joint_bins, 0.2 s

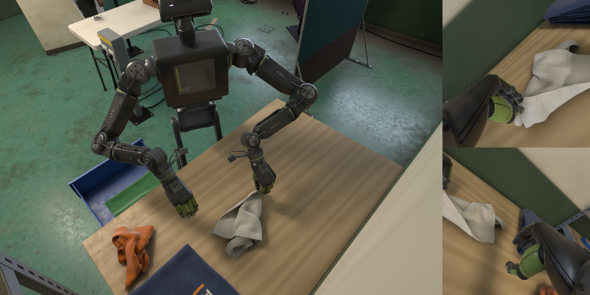R joints 38 40 -43 110 40 -65 24, 525 -142 947, 13 9 -99, 89 42 15, 40, tips 15 20 124, 21 75 125, 4 74 125, -13 75 122, -28 77 109. L joints 66 41 -93 110 24 -78 99, 497 151 874, 8 -4 -100, -96 -29 -6, 0, tips 16 -38 125, 25 -52 126, 4 -53 127, -12 -47 122, -28 -49 109. Torso joints 475. Base. Camera 1046 -118 1849, -64 14 -76, 26 96 -5

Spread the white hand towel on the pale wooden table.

134 117 122 117 130 128 120 106 128 128 128 128 128 128 128 128 128 128 128 128 128 128 128 122 137 127 144 116 119 140 0 128 128 128 128 128 128 128 128 128 128 128 128 128 128 128 128 128 128 128
